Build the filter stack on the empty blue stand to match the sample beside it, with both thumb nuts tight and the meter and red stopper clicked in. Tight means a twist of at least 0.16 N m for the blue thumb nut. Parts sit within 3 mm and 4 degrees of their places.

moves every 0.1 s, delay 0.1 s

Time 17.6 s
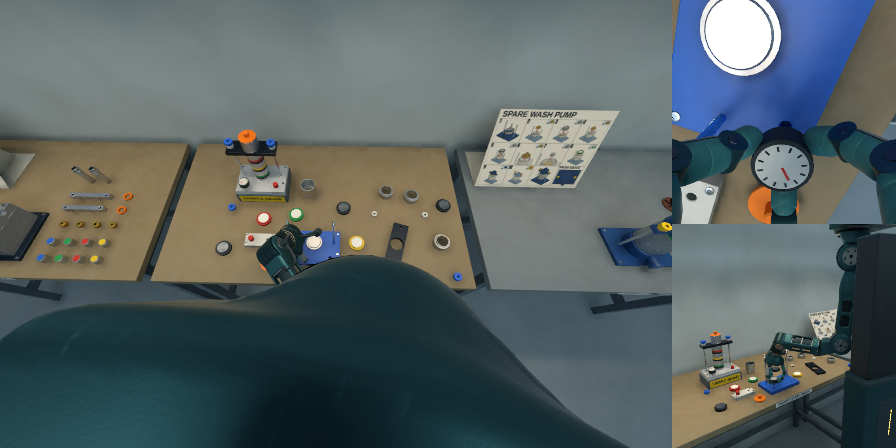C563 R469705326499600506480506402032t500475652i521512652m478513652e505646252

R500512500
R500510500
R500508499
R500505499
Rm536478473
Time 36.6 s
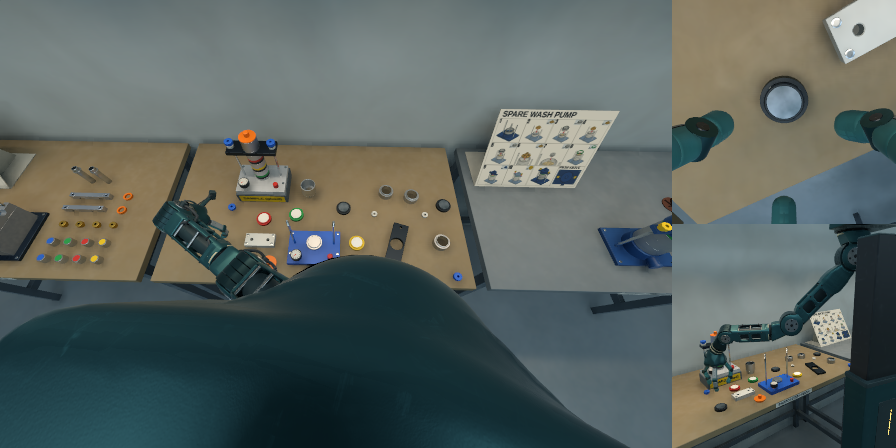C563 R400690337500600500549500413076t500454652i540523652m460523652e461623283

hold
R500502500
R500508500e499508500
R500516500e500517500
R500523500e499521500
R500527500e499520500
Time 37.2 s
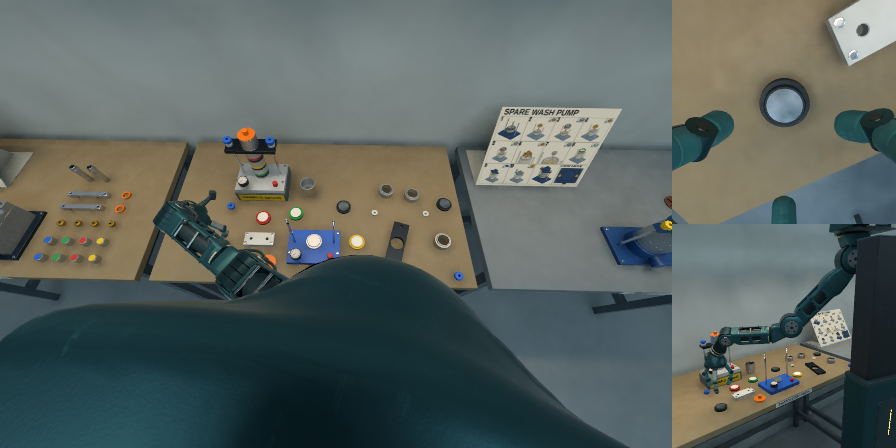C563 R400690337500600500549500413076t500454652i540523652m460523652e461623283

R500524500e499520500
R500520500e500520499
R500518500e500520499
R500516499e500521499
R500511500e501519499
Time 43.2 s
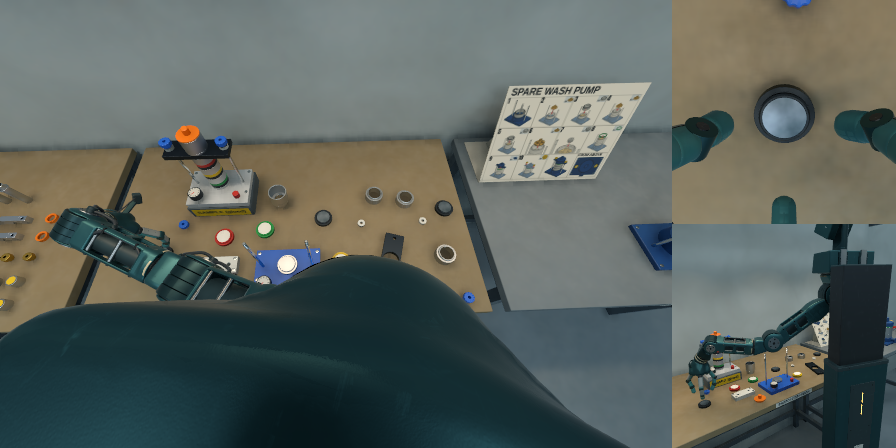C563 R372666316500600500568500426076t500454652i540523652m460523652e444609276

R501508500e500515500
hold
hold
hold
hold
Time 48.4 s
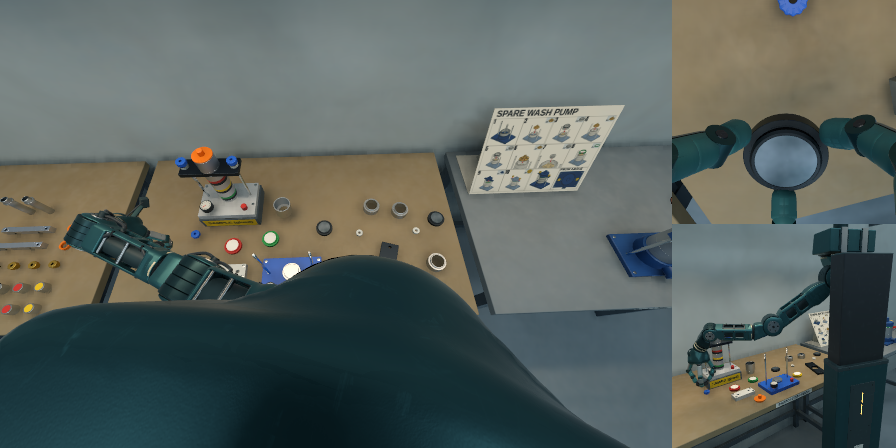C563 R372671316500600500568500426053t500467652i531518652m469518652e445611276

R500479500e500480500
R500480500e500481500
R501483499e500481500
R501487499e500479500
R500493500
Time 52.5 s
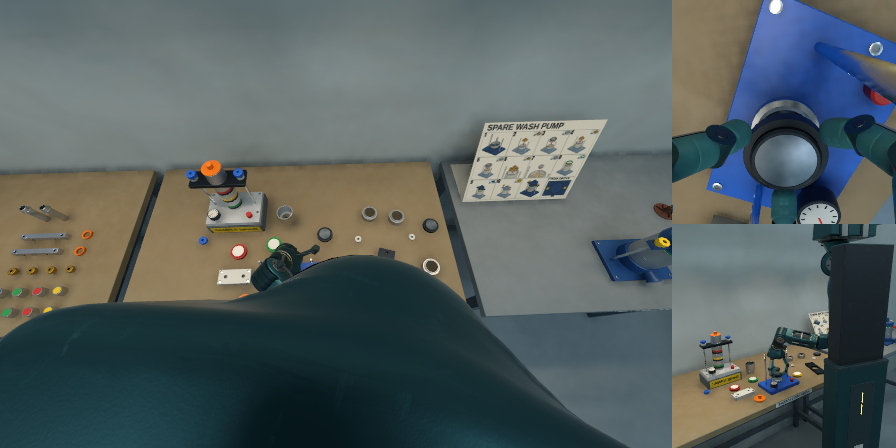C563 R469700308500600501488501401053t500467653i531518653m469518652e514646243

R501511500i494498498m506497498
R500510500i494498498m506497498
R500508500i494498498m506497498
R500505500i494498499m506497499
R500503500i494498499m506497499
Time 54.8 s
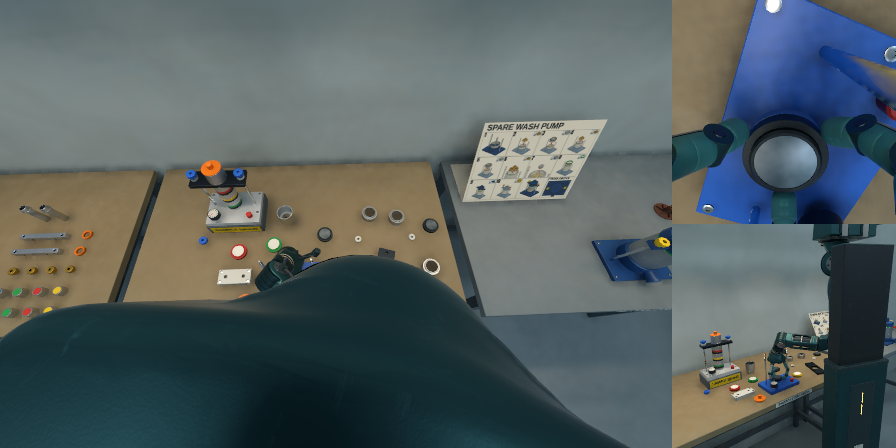C563 R469706308500600501488501401057t500465653i532519653m467519652e514646243

Rt500491500i507504500m493504500
Rt500490500i507504500m493504500
Rm495503500
hold
hold
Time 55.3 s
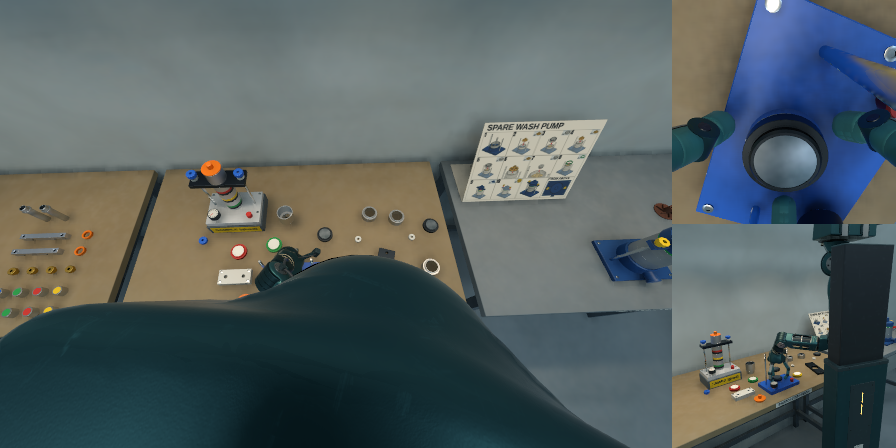C563 R469706308500600501488501401075t500454653i539523653m460523652e514646243

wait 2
R500499500
R501492500500502500500
R504480499500505500500
R507471500500508500500
R510469502499511500500
R509474507499513500500
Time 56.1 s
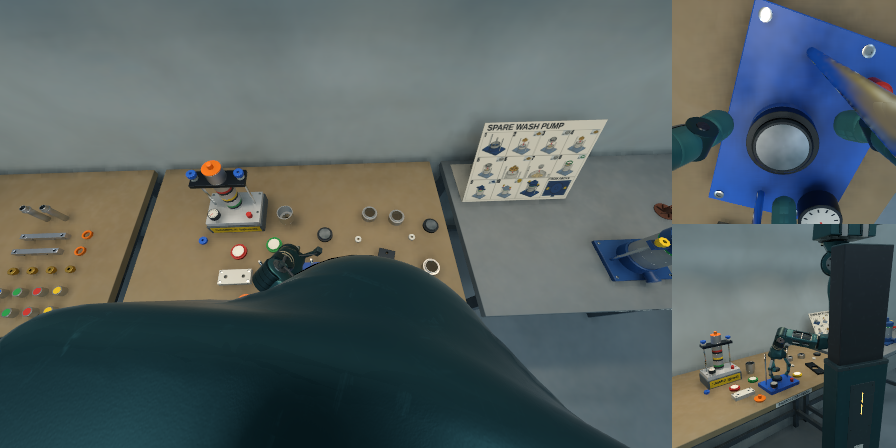C563 R471699307500600501481501402076t500454653i540523653m460523652e514646243

R505483514500515500500
R497494522500516500500
R488505529500516499500
R477512533500516499500
R468517534500516500500
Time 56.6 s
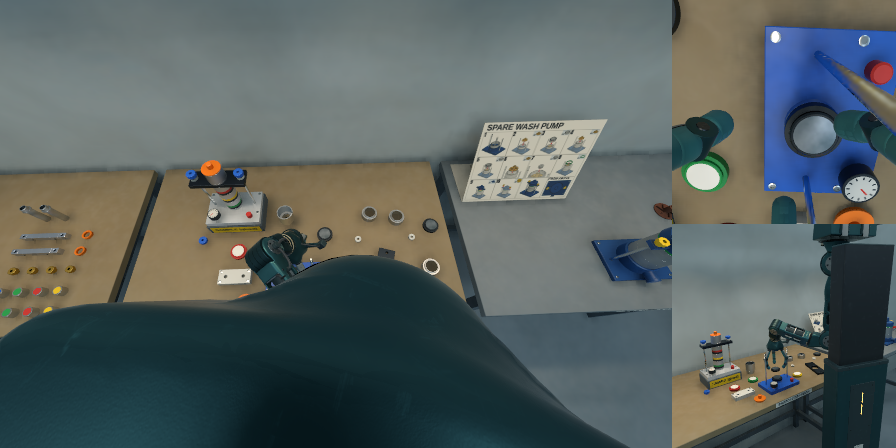C563 R471692317500600500455500411076t500454653i540523653m460523652e505646252

R463520534500515500500
R462520532500514500500
R467518528500513500500
R474515522501511500500
R483510514501508500500
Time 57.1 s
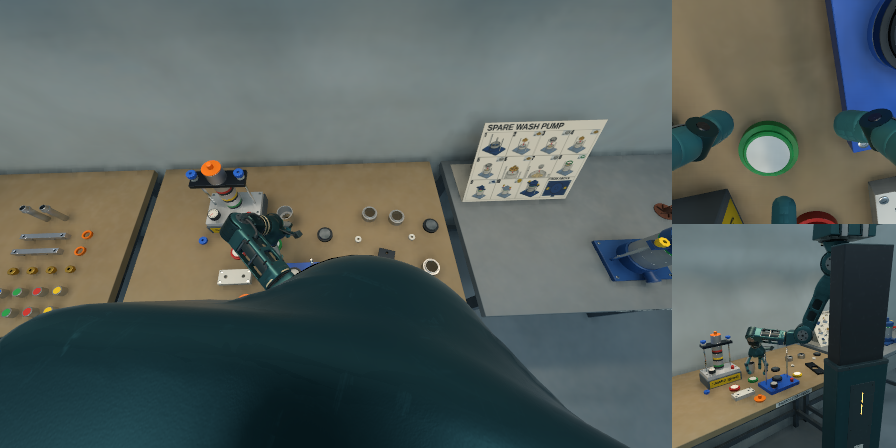C563 R453702334500600500432500427076t500454653i540523653m460523652e485639273

R493504506
hold
hold
hold
hold
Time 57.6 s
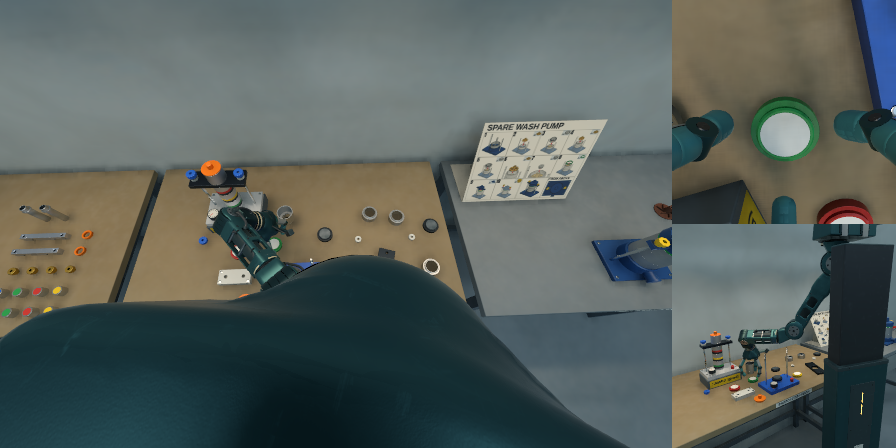C563 R448705338500600500427501432076t500454653i540523653m460523652e479635279

R500507499t500501500i498499500m501499500
R499514499t500510498i488493497m512493498
R499518499t500503500i498499500m502499500
R500519499t500509498i489494498m511494498
R500514499t500498501i504502501m496502501
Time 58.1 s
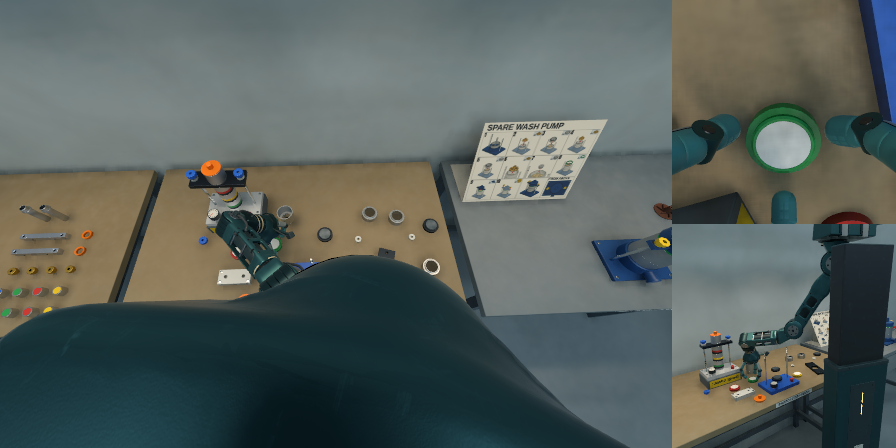C563 R448710338500600500427501432061t500460652i533519651m466519651e478634280

R500508500
R500503500500500501500t500496501
Ri504502501
Rt500499500i504502501m497502501
Rt500499500i504502501
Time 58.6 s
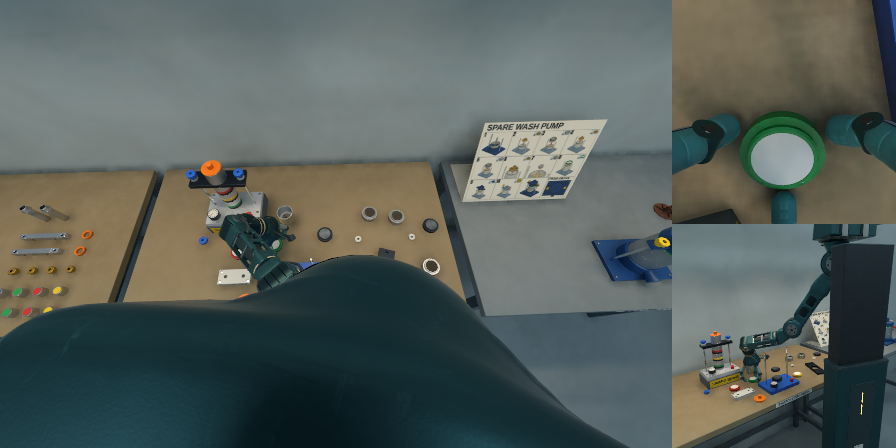C563 R447714338499600500427500432067t500457652i535520652m464521652e477633281

Rt500503500i499500501m501499501
Rt500505500i497498501m504498500
hold
Rt500505500i496498500m505497500
Rt500505500i496497500m504498500
Rt500505500m504498500
Rt500501500i496498500m504498500
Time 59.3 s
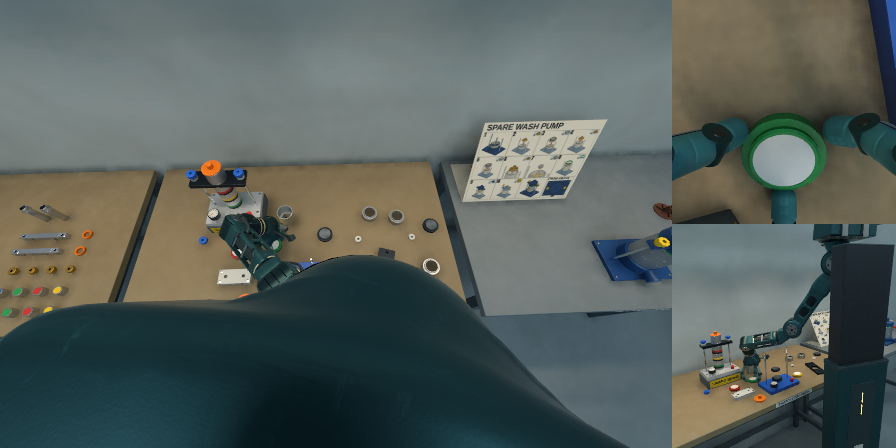C563 R447713338500600500427500432057t500465653i533519652m468518652e477633281

Rt500499500i496498500m499500500
Rt500502500i499499500m501499500
Rt500506499i495497499m506497499
Rt500507498m506496498
R501501500m507496498
R501497500i495497499
R505486497500497500500t500505499
R511474493500493500500
R521468484500490500500
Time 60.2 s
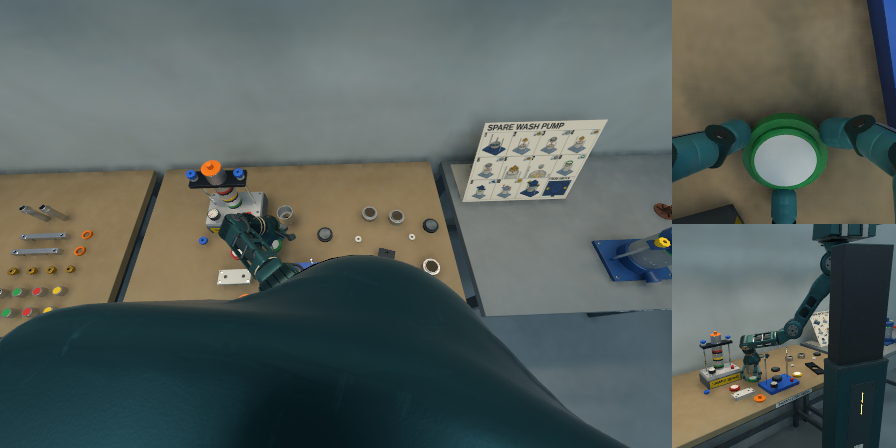C563 R448711337500600500428500431053t500466652i531518652m469518652e480635278

R530467476500488500500
R535470470500486500500
R536474468500485499500
R534478466499485499500
R531481466499485500500
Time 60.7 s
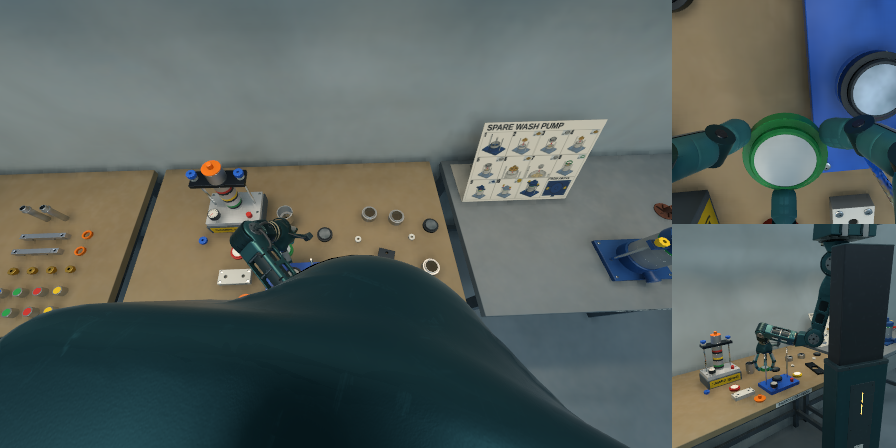C563 R464694325500600501446501416053t500466653i531518652m469518652e498644260

R523487469499484500500
R515494474500484499500
R504503480500485499500
R494512485499485500500
R488519492499487500500
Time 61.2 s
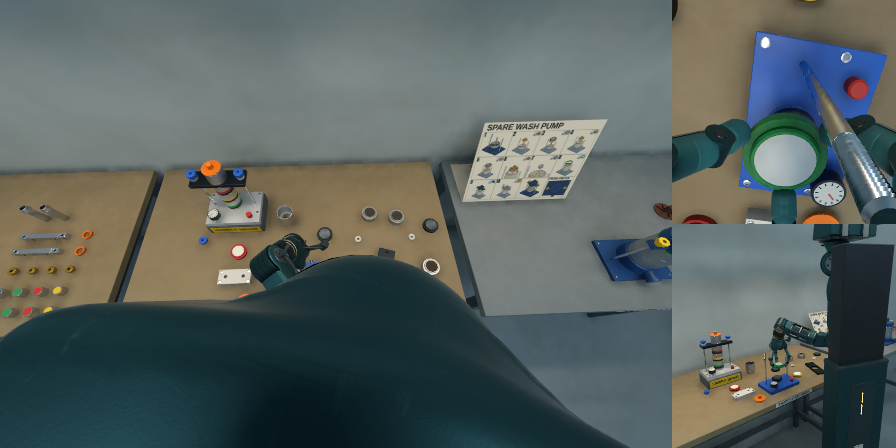C563 R474689309500600501472501404053t500466653i531518652m469518652e512646244

R485522497500490500500
R490516500
R497506500500498501500
R500500500
hold
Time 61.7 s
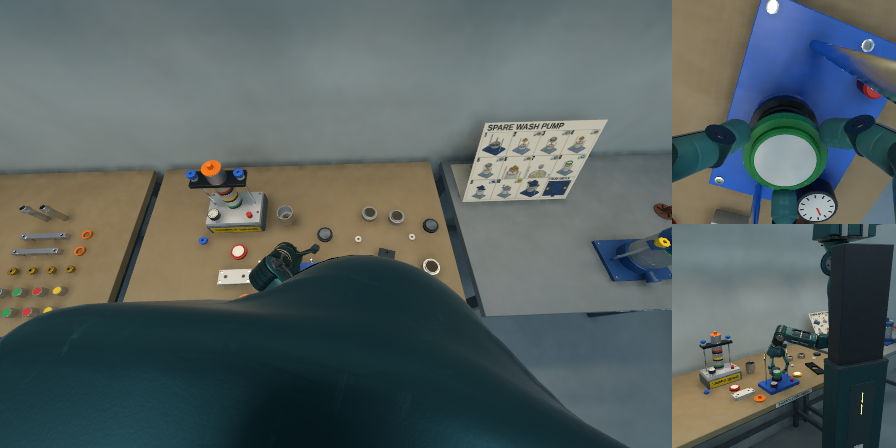C563 R469698307500600500488500401053t500466653i531518652m469518652e514646243

hold
hold
hold
R500499501
hold
hold
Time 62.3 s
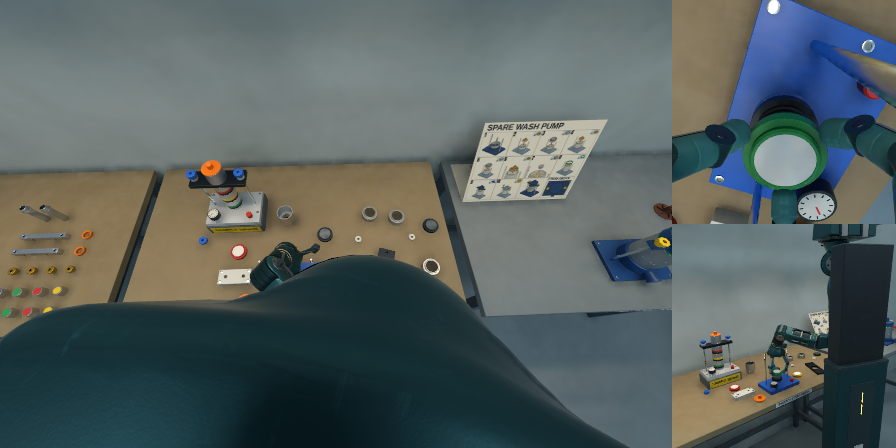C563 R469697307500600500488500401053t500466653i531518652m469518652e513646243

hold
R500503500
R500507500
R501510500
R501511500
R500509500
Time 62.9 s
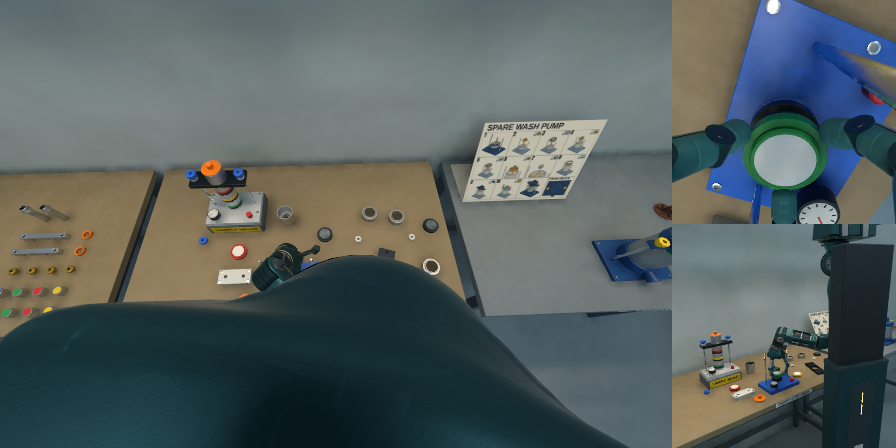C563 R469700307500600500488500401053t500466653i531518652m469518652e513646243

R500507500
R500505500
R500504500
Rm505495499
hold
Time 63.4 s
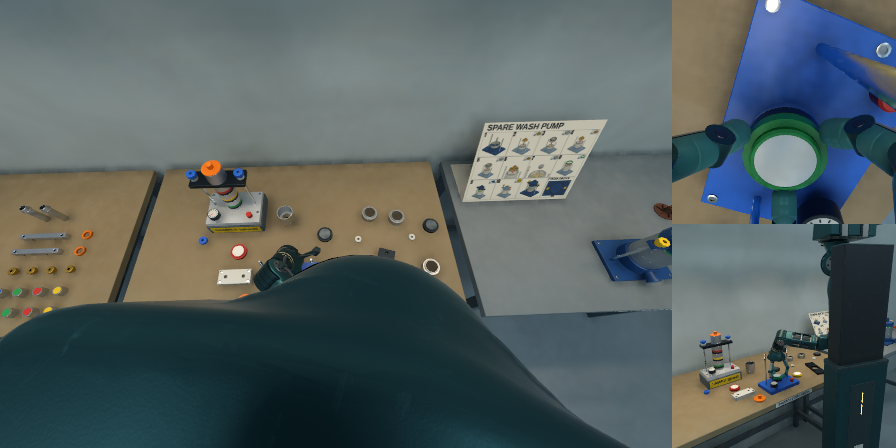C563 R469704308500600500488500401053t500466653i531518652m469518652e513646243

hold
Rt500503499i497499499m503498499
Rt500499500i500500501m500500499
Ri501501500m499500500
Rt500498500i502501500m499501500
Rt500498500i502501499m498501500
Rt500497500i503501500m497502500
Rt500491500i507504500m493504500
Rt500491500i507504500m493504500
Rm495503500
hold
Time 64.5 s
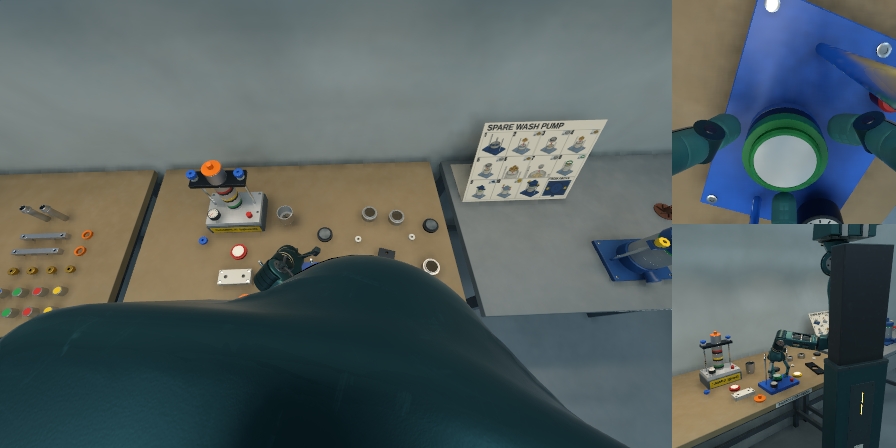C563 R469704307500600500488500401070t500457653i537522652m462522652e513646243

hold
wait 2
R500499500
R501492500500502500500
R503481499500504500500
R503469498500505500500
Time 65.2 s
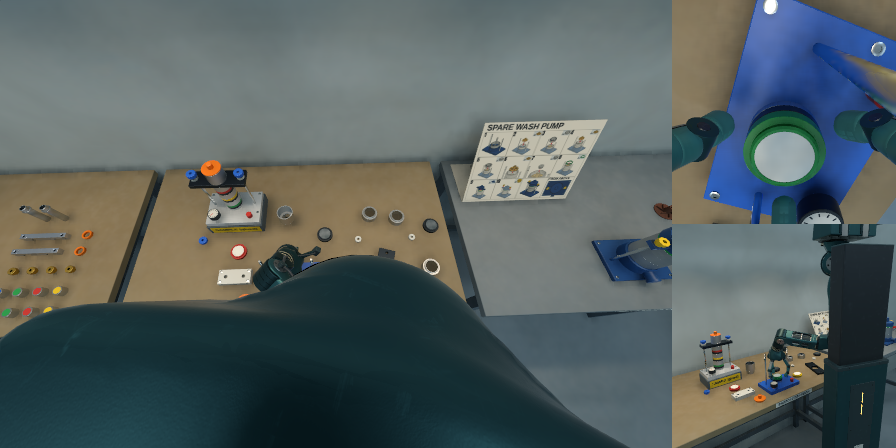C563 R469701307500600500486500401075t500454653i540523652m460523652e513646243

R503459496500507500500
R504452497500508500500
R506449498499509499500
R509450501499509499500
R514453505499509500500
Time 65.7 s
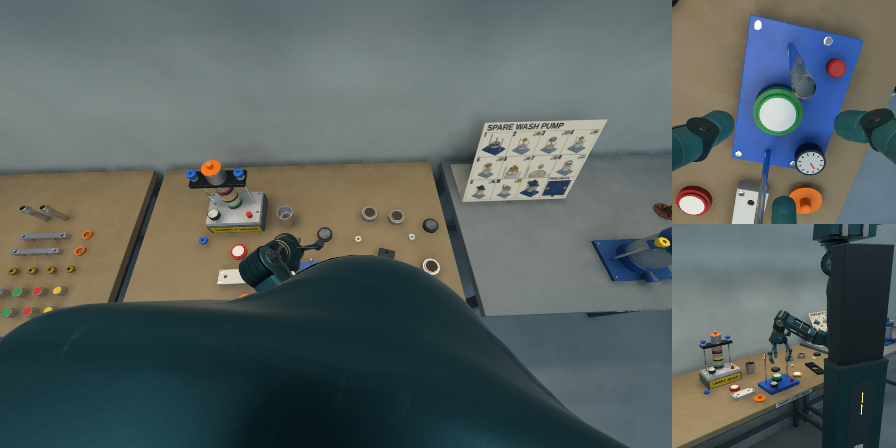C563 R472677306500600500472500404075t500454653i540523652m460523652e511646246

R521460510500508500500
R527469516500508499500
R533481522499508499500
R539493528499508499500
R542504532500507499500
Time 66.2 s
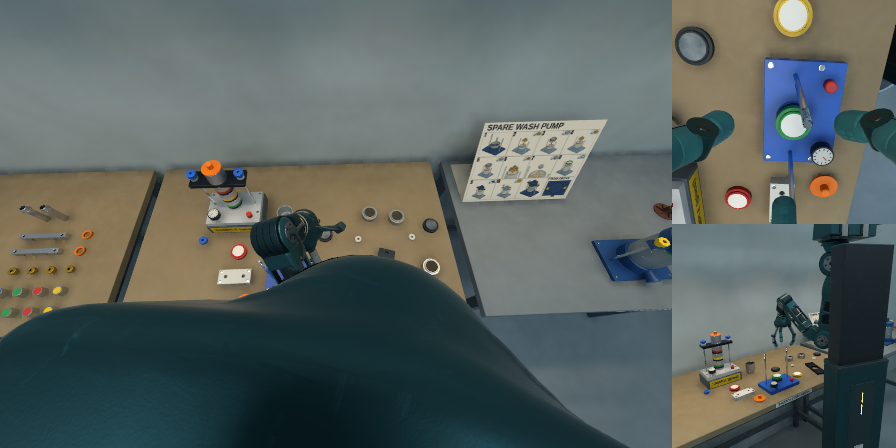C563 R486660314499600500457500410075t500454653i540523652m460523652e504646255

R543512532500507499500
R542517531501508499500
R541521531501508499500
R540523530501508499500
R540524530501509500500
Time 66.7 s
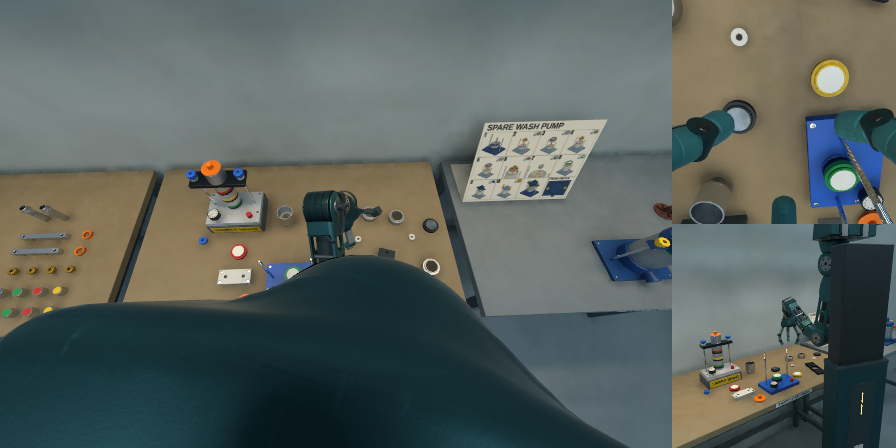C563 R509668331500600499444499417075t500454653i540523652m460523652e506645261

R540526529501510500500
R540525529501510499500
R541525528501510499500
R542526527501510499500
R541527526501510499500
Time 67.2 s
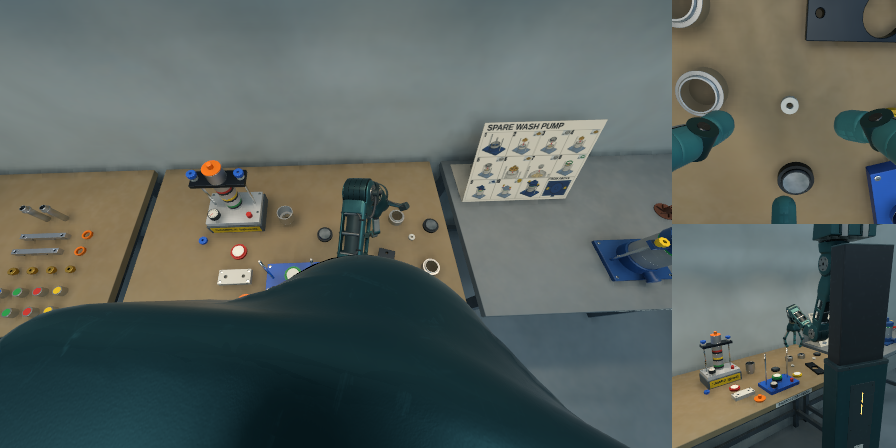C563 R532682347499600499430499429075t500454653i540523652m460523652e511643271

R541527525501510499500
R541527525501509499500
R541528525501509499500
R536525522501508499500
R529520518502506499500
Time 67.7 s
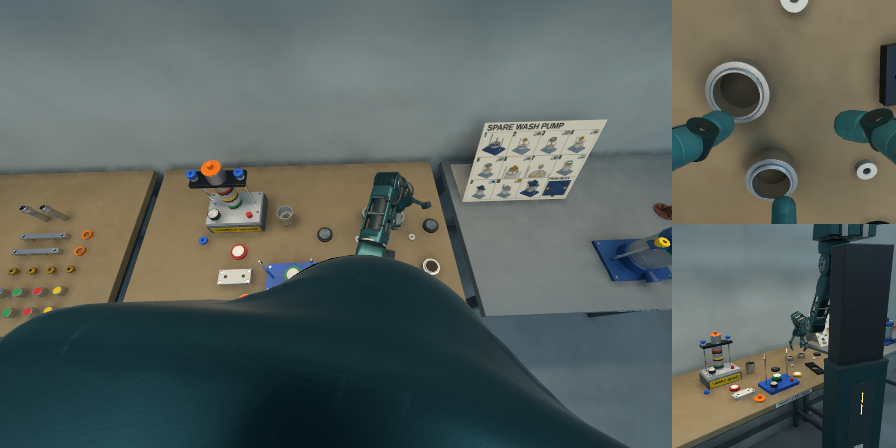C563 R554696360499600499418499442075t500454653i540523652m460523652e520636286

R519514512502504499500
R507506505
hold
hold
hold
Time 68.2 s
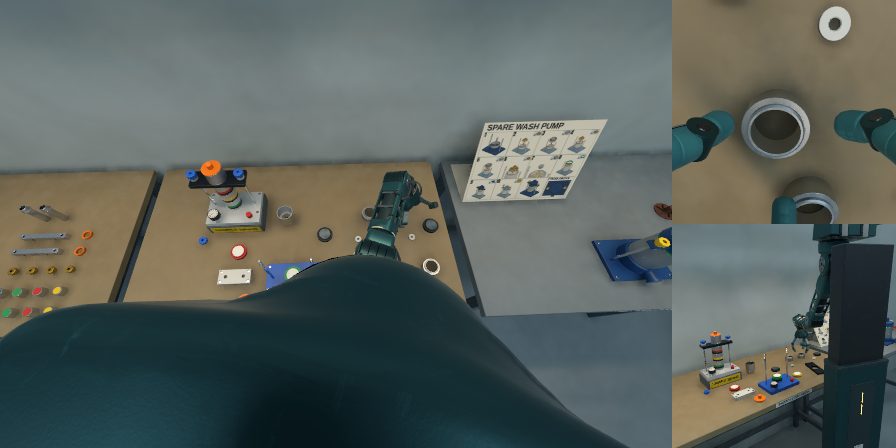C563 R561701365500600500416500446075t500454653i540523652m460523652e525631294

hold
R502508502t500503500i498499500m502499500
R503516504t500505499i494497499m506497499
R502522503t500516496i481489495m519489495
R502524502t500503500i497498500m503498500
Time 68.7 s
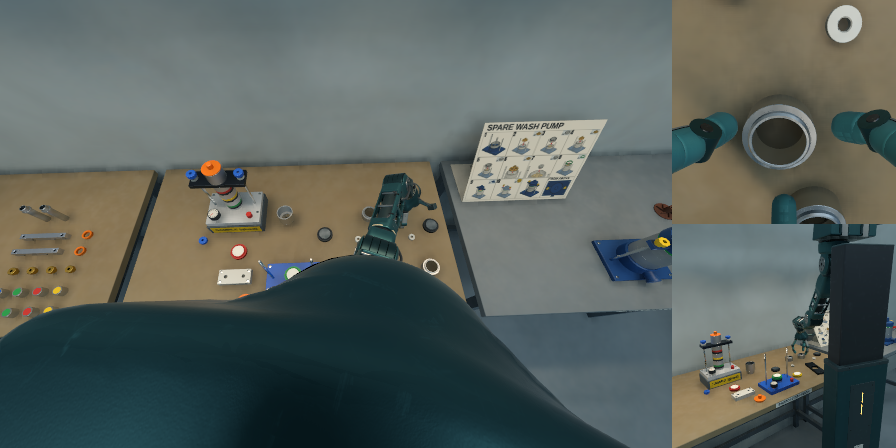C563 R562706366500600500416500446068t500458652i537521652m463521652e525630296

R501518501t500497501i503502501m496502501
R499511500t500492502i509505503m491505503
hold
R500501500
hold
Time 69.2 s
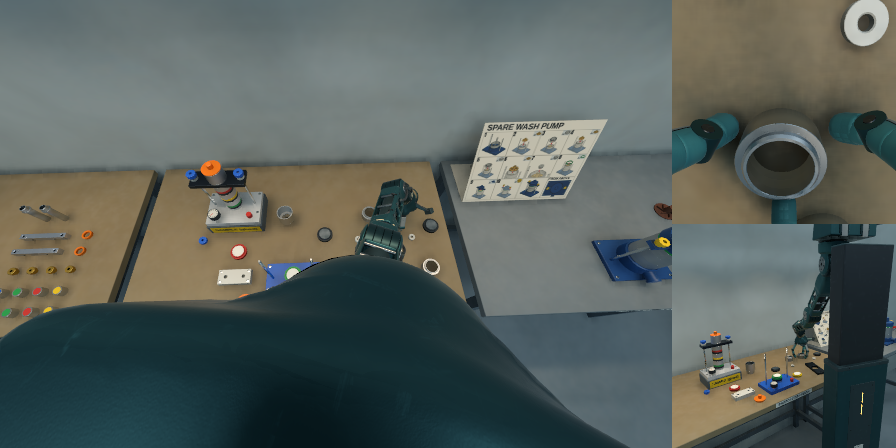C563 R562713366500600501416500446069t500457652i537521653m463521653e527626300

hold
R500500500499500500500
hold
Rt500505500i495497500m505497500
hold
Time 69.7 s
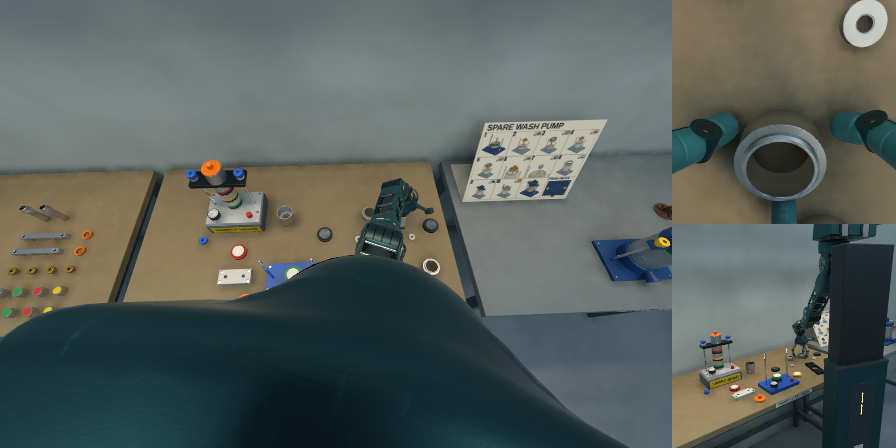C563 R562713366500600500416500446070t500457652i537522653m463522653e527625301

Rt500505500
Rt500505500i495497500m505497500
Rt500505500i495497500m505497500
Rt500505500i495497500m505497500
Rt500501500i499499500m501499500
